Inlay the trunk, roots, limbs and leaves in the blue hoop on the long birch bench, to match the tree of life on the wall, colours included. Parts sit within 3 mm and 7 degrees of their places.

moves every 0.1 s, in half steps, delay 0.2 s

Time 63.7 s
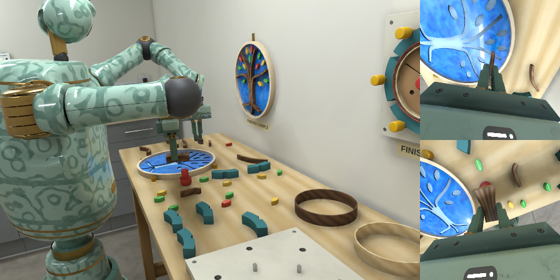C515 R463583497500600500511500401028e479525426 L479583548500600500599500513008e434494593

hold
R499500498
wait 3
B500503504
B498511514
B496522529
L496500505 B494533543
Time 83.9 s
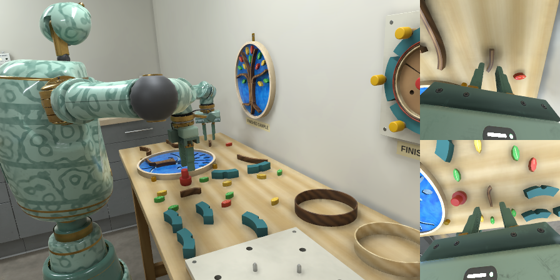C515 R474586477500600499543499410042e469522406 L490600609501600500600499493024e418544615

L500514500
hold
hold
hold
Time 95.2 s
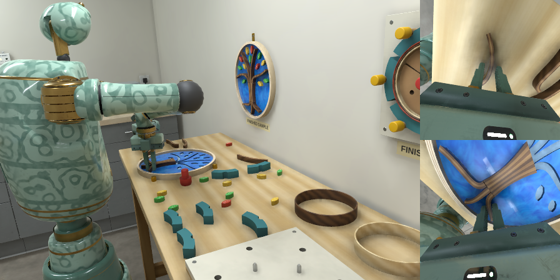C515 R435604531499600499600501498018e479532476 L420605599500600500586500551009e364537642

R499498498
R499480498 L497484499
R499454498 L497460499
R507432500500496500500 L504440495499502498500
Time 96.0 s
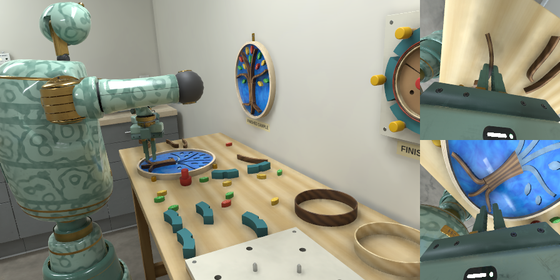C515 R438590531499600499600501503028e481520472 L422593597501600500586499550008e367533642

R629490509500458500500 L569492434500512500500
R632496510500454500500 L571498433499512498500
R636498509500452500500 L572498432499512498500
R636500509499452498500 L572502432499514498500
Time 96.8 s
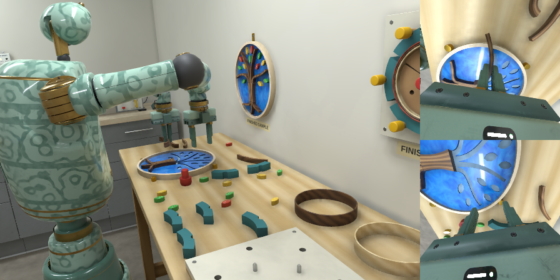C515 R491585534498600498580502559055e481514466 L450590572500600500594500534008e407536627

R564500505499476498500 L516526484
R531500503499486498500 L504516495
R511502502 L499506498
L499500498500502500500
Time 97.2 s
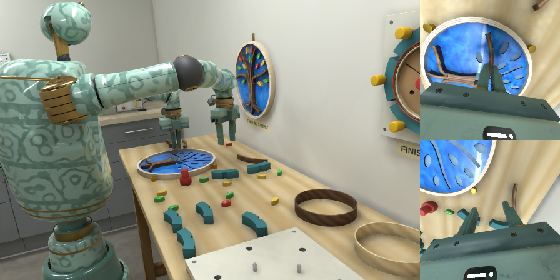C515 R509585536498600498566502575055e480515472 L456596566500600500595500531008e412539623

R500500500
L500500500
hold
hold
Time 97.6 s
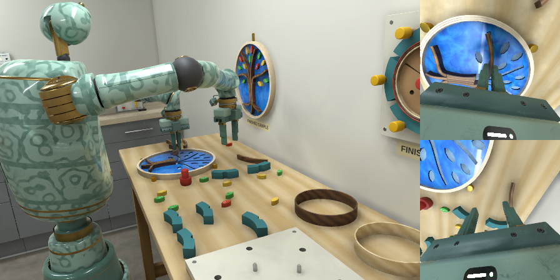C515 R510585536499600498565502576055e480516472 L456596566500600500595500530008e412540623

hold
L501504502
L502508503503502501500
L501512502
L500514500
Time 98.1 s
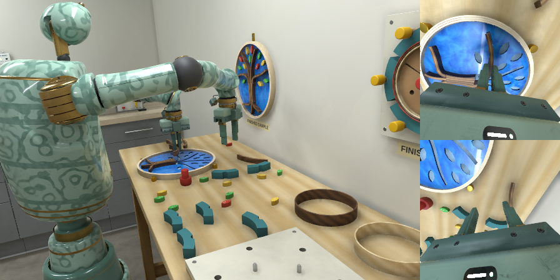C515 R510585536499600498565502576055e480516472 L457597567500600501596500530008e412540622

L497516499
L496518501
L496520501
L497520499
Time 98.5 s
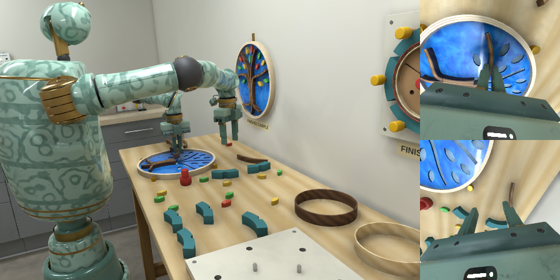C515 R510585536499600498565502576055e480516472 L456601567500600501596500529008e412542622

L499512498
L500506500500500500500
hold
hold
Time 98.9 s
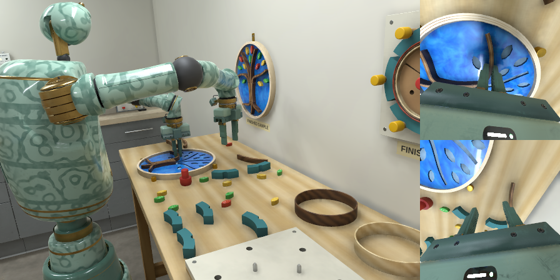C515 R510585536499600498565502576055e480516472 L456603566500600501596500529008e411544622

L497500499500500500510
L497500499500500500506
hold
L500500500
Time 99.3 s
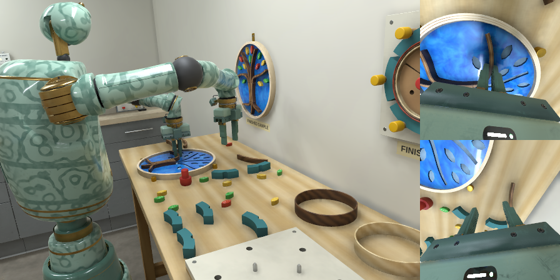C515 R510585536499600498565502576055e480516472 L456603567500600501596500529014e411544622

L500496500
L500476500
L499454503
L500440514
L501440531500502500528
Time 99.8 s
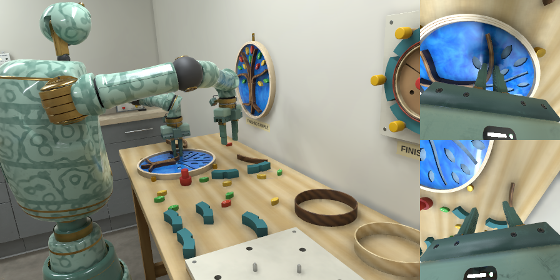C515 R510585536499600498565502576055e480516472 L456601567500600501596500529014e412541622

L505452564
L506470595500504500500
L506488616500506500500
L507498625500506500500
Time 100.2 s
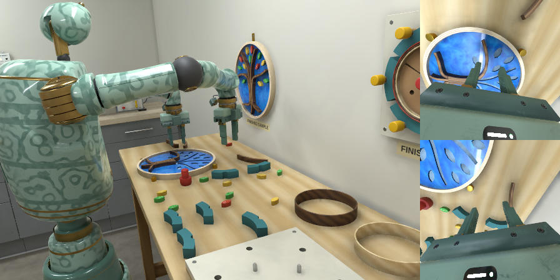C515 R510585536499600498565502576055e480516472 L457590576500600501596499528042e406535628

L508506627500506500500
L509512624500506500500
L507524606
L504534582502502499500
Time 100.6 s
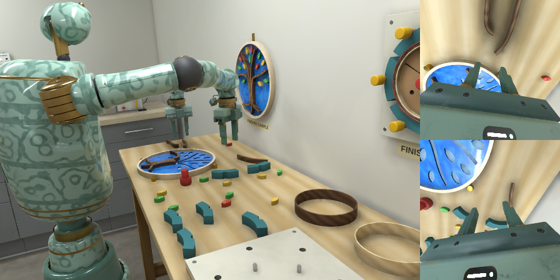C515 R510585536499600498565502576055e480516472 L459590602500600500597500524042e394536635

L501532548502502499500
L500526522
L501512504
L500504500
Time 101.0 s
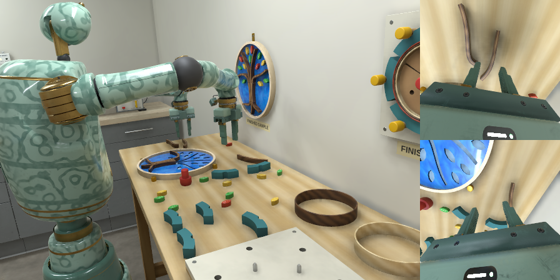C515 R510585536499600498565502576055e480516472 L460596617500600500598500522042e391539636

hold
hold
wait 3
L503512498500500500482
L506524498
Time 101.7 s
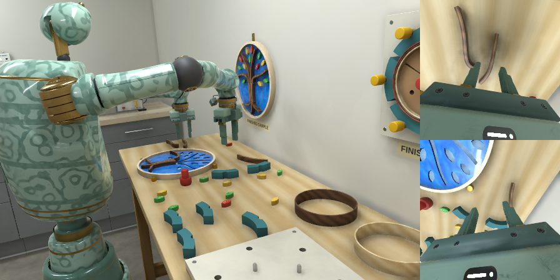C515 R510585536499600498565502576055e480516472 L460597617501600500598499522042e390540636

L504530499
L500528500
L499520498
L500514500
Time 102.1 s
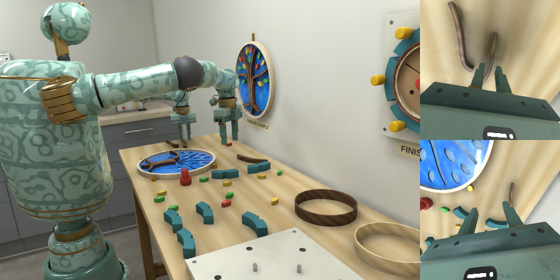C515 R510585536499600498565502576055e480516472 L461602617500600500598500522024e391543635

L500506500
hold
hold
L499498498500500500476
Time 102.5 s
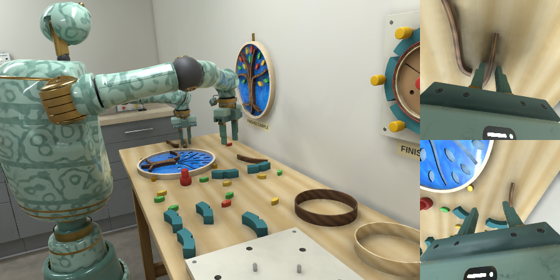C515 R510585536499600498565502576055e480516472 L461605617500600500598500522024e392544634

hold
hold
hold
R499500496 L498482501
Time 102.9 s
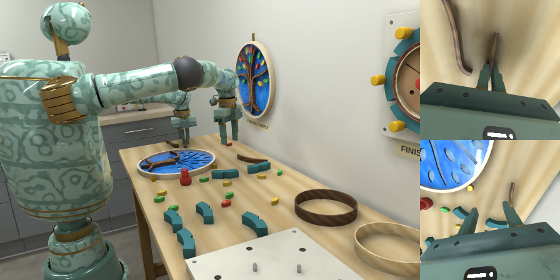C515 R510585536499600498565502576055e480516472 L461605617500600500598500522008e392544634

R499500488 L498452501
R499500477502500499500 L499424491500502500500
R499500462 L498412475500510500500
R499500460 L495418446500520500500
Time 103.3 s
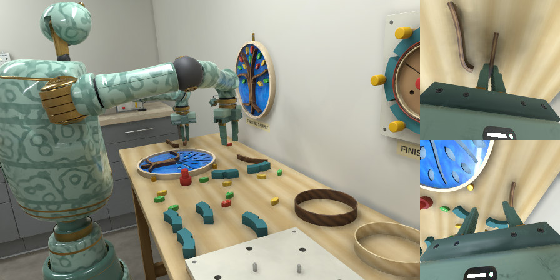C515 R510585534500600498565501576055e481515470 L461596616501600500598499521008e391539635

R499500467 L492436414500534500500
R499500481 L489460387501546502500
L489484372499552503500
R499500498 L488496364498556501500e559512465
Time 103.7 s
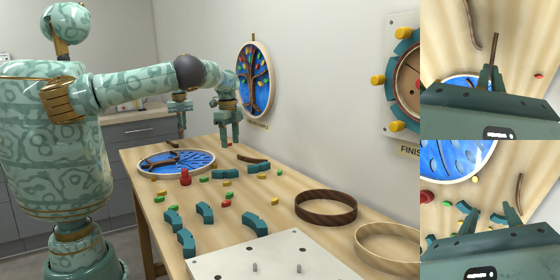C515 R509586527500600499565501576055e482515463 L460583601501600501600499499008e396533634

L488500361498556501500
L487500366500554500500
L487498374499550498500
L490498399497540499500
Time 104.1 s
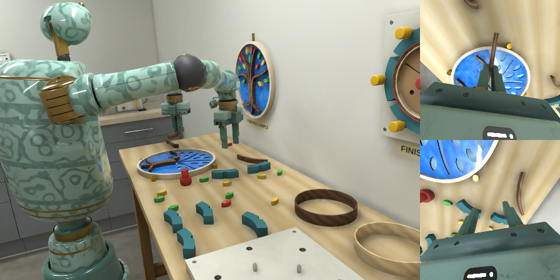C515 R509586527500600499565501576055e482515463 L457583573500600501592500461008e410535625

L492498431498528501500
L494500463500516500500
L497500485
hold
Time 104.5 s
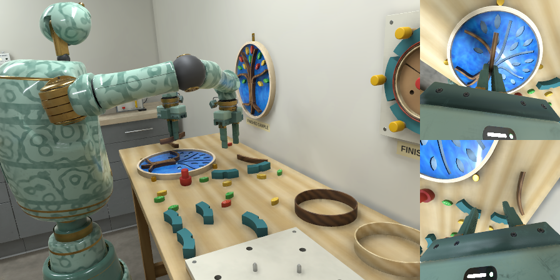C515 R509586527500600499565501576055e482515463 L455582557500600501581500441008e418535618

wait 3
B501500500
B505500499
B511500499
B516500499
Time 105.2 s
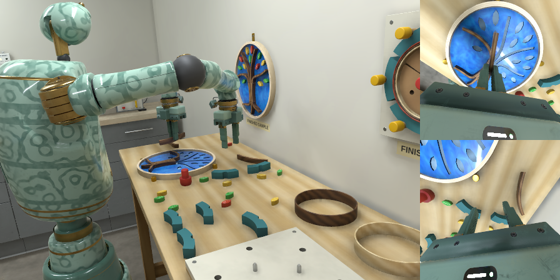C515 R510586527500600499565501576055e483515463 L456582557501600501581500441008e419535618

B518500498
B519500498
B517500498
B514500499
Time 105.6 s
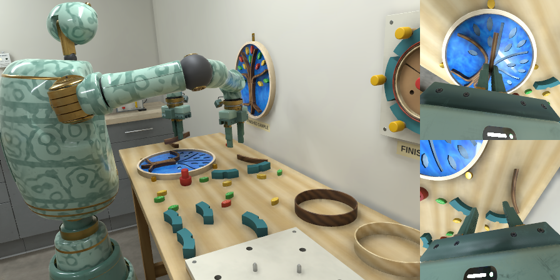C515 R516586529499600499565501576055e489515465 L462583559501600501580500440008e426535620

B508500499
hold
hold
R504508509 L497512499
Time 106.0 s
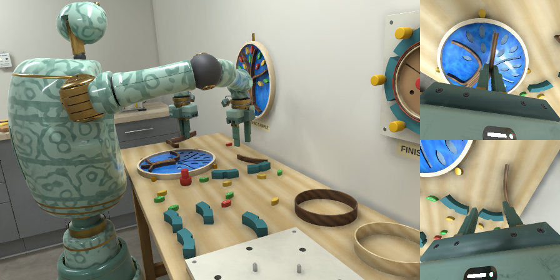C515 R521586530499600499565501576055e493515466 L467583560500600500580500440008e430535621

R516524523 L501530502
R524542539500498500500 L506550506
R527550544 L506556506500498500500
R520546533 L503550505
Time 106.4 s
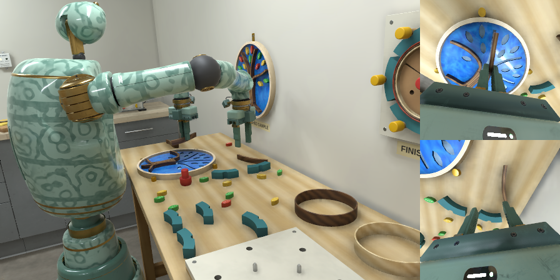C515 R523589533499600499565501576055e492518472 L467587560501600501580500440008e429540621

R511534517 L501536502
R503518505 L500520500
R500508500 L499508498
L500500500
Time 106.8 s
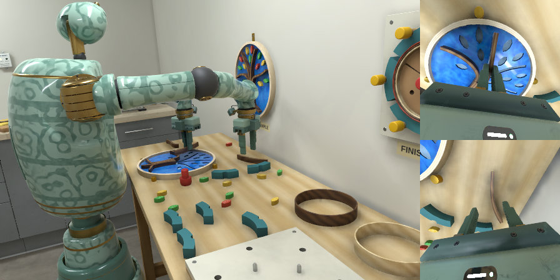C515 R526598539499600499565501576055e490525480 L468596561500600501581500441008e428546620

hold
R500498500
hold
hold
hold
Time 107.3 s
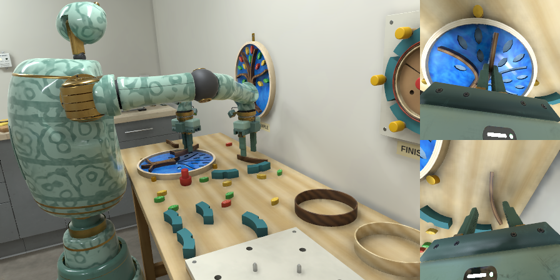C515 R527598539500600499565501576055e490525480 L468597561501600501581500441008e428546620

R504508502500500500469 L499502496498502501500
R507518503 L497506492498504501500
R507522503 L498512494
R504520502 L498514497
R501518502 L496516501
R500518500 L495518503
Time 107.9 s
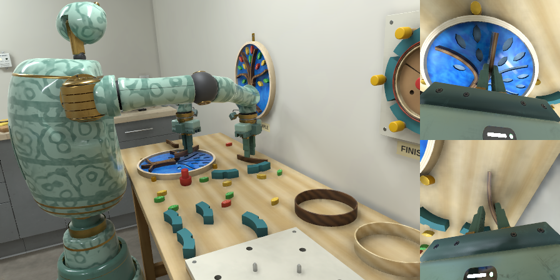C515 R528602539500600499565501576024e489528482 L468599560500600500579500439008e428548620

R500514500 L497520502
R500508500 L497520499
L499512498
hold
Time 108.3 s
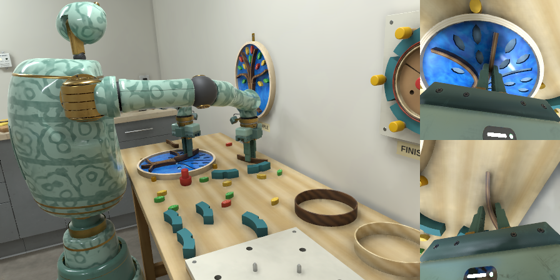C515 R528605540500600499565501576024e489530483 L467603561500600500580500439008e427551620

hold
L500500500
R499500498
hold
hold
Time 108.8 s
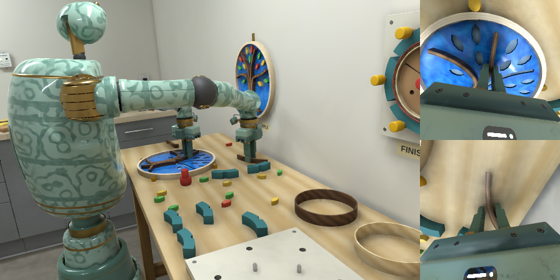C515 R528606539500600499565501576024e489530483 L467603560500600500579500439008e427551619

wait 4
R498500501500502500476 L499500498500500500510
L499500498500500500506
hold
hold
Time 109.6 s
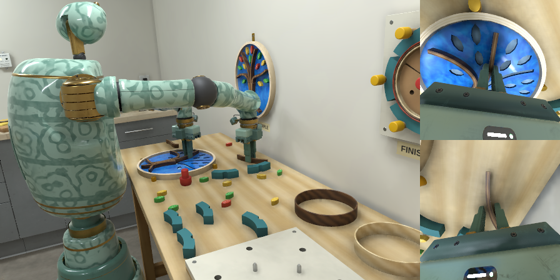C515 R528606539500600499565501576008e489530483 L467603560500600500579500439008e427551619

hold
hold
R500494500 L500492500
R500472500 L500472500
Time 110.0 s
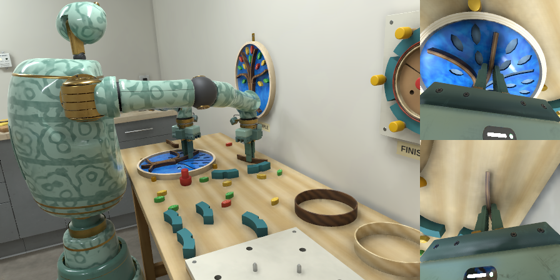C515 R528606540500600499565501576008e489530483 L467603560500600500579500439014e427551619

R497448499 L499452503
R490432499500510500500 L495438511500494500500
R479434502500524500500 L488438522500488500528
R463450506500544500500 L481452544500478500500
